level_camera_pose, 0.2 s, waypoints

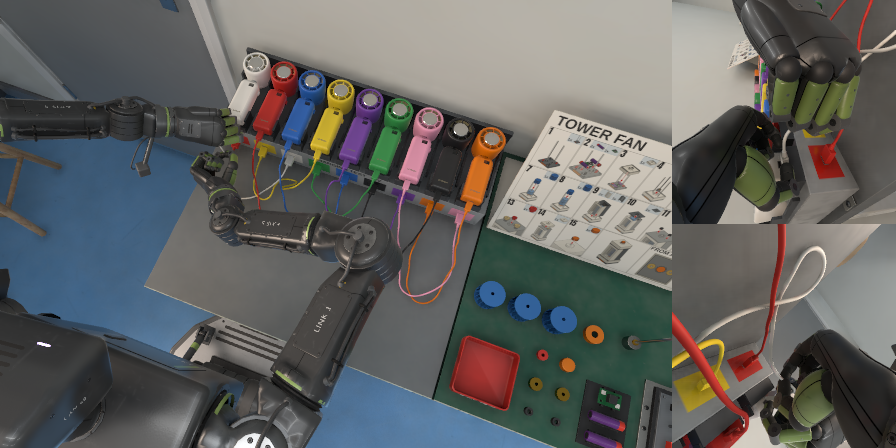R -238 867 463, 19 5 98, -85 51 14, 0, tips 18 40 106, 19 50 108, 7 45 63, -10 43 56, -22 42 51. L -229 857 509, 39 71 58, -90 16 40, 10, tips 17 -29 106, 17 -65 108, 6 -43 74, -10 -40 66, -21 -39 60. Base. Camera 951, 1 95 32, 100 -1 0
R440717366519505598415551514000t500500500i500500500m500500500r500500500l500500500 L443714377539571558410516540010t500500500i500500500m500500500r500500500l500500500 B500500500

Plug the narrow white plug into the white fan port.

Rt501506497i501494497 L443715378540572557410518540011t500501501m500499500l499500500
